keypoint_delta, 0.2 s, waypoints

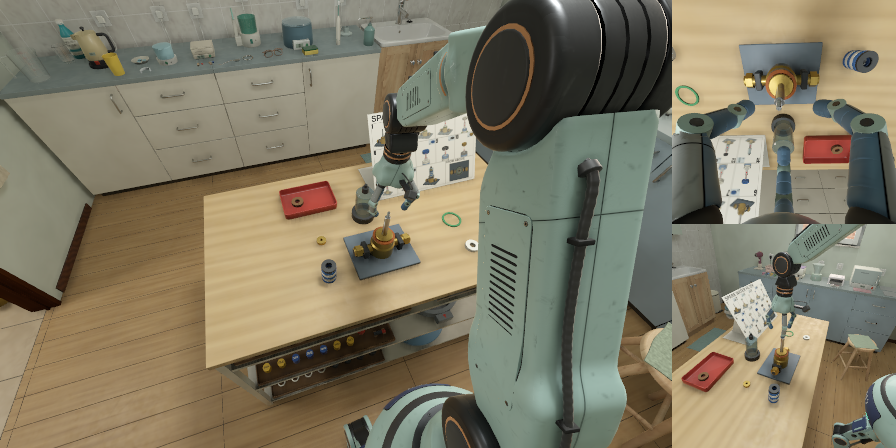R 133 532 508, 0 100 2, -97 0 25, 74, tips 0 -45 146, 39 23 146, -39 22 147. Base. Camera 1553, 0 77 63, 100 0 0

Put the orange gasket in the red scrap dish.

R507504497506499493498501499t500500500i500500500m500500500 B500500500
